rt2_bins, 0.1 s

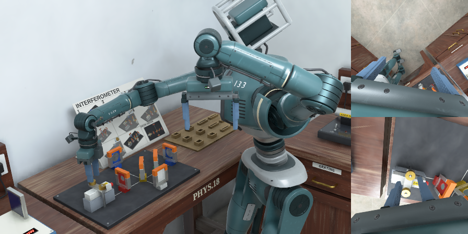R 608 -143 978, 0 0 -100, -59 -81 0, 38. L 360 378 1329, 0 1 -100, 89 -46 0, 110. Base. Camera 794 1427 1824, -29 -88 -38, -94 33 -7

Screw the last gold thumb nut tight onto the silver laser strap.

0 128 127 121 128 128 128 166 128 128 128 128 128 128 0 128 128 128
